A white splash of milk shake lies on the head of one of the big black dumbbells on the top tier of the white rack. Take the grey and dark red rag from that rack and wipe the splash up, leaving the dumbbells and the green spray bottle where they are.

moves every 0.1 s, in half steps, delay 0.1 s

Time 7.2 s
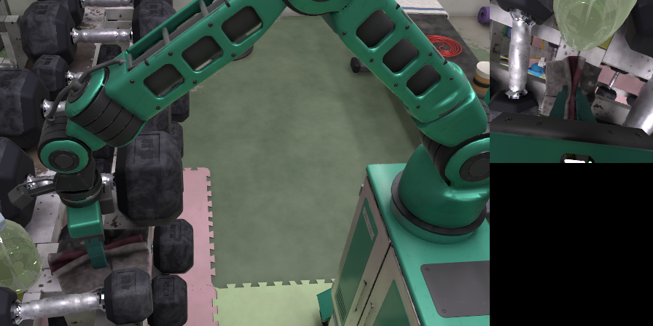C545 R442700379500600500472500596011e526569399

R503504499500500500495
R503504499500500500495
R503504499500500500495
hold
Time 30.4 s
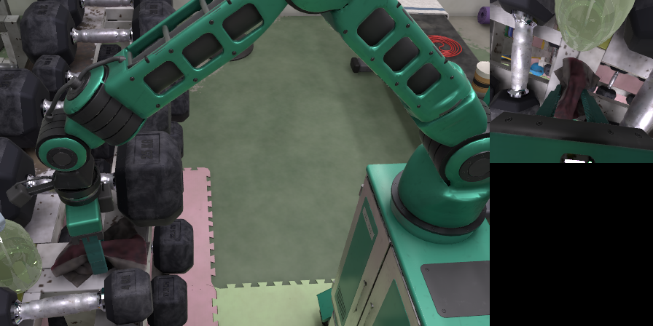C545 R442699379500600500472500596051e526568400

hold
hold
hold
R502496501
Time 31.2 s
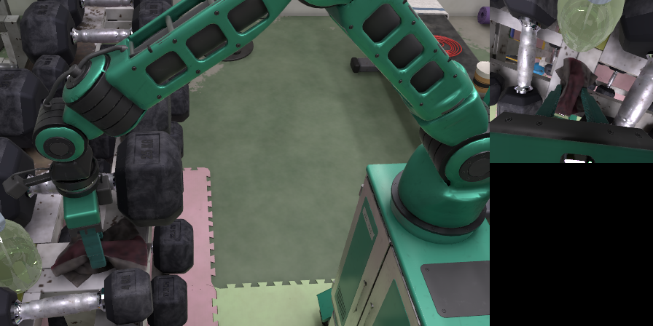C545 R442690378500600500472500596051e530565400

R503396502
R504394501500500500512
R507390500
R514392500500500500521
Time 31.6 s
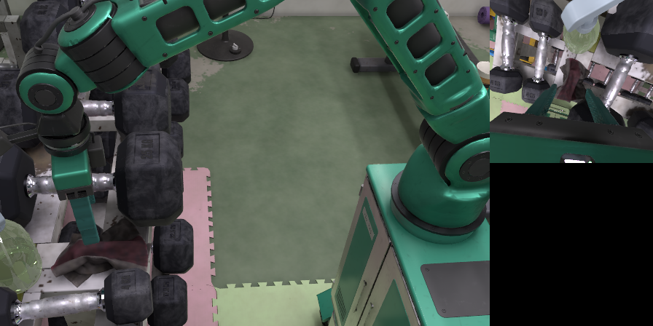C545 R442670379500600500472500596074e536559401

R527392503
R536398504500500500523
R543406504
R544422505501500498510
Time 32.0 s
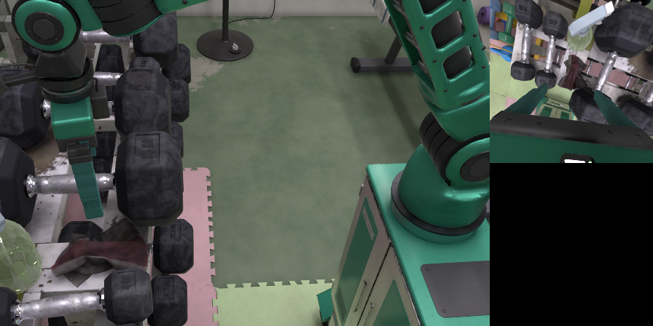C545 R448646379499600500472500596118e550551402

R540440505
R527462503
R516480501
R507494500
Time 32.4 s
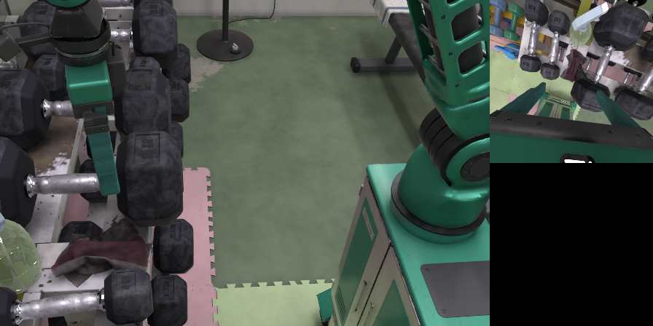C545 R454636380500600500472500596128e557547402

hold
hold
hold
hold
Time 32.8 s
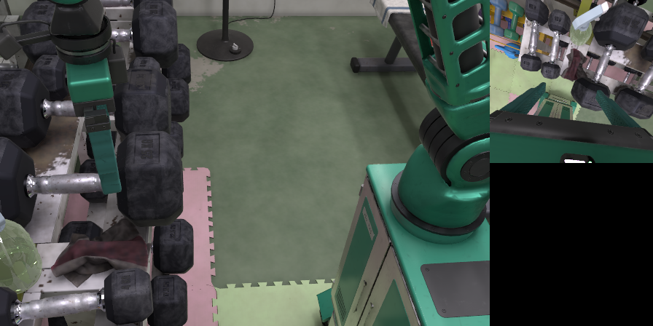C545 R454636380500600500472500596128e556547402

hold
hold
hold
hold
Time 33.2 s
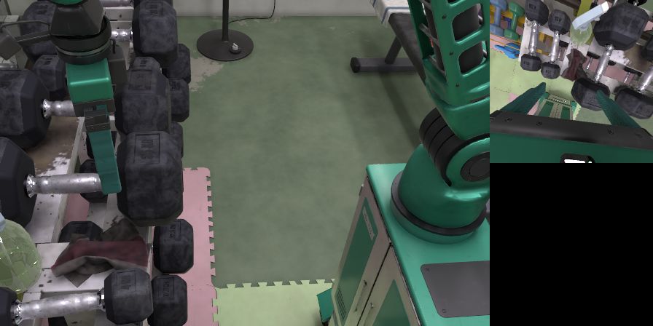C545 R454636380500600500472500596128e556547402

hold
hold
hold
hold
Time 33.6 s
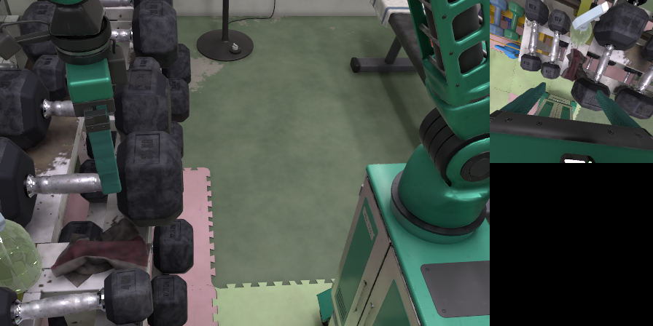C545 R454636380500600500472500596128e556547402

hold
hold
hold
hold
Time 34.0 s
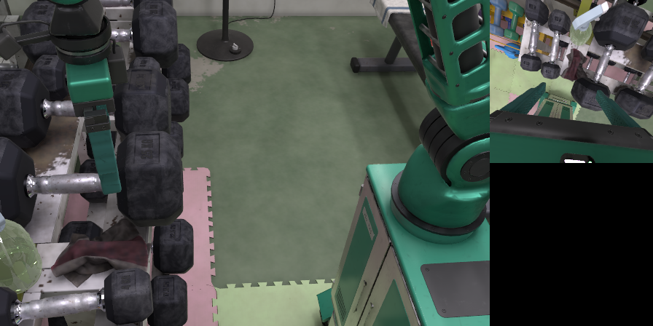C545 R454636380500600500472500596128e556547402

done
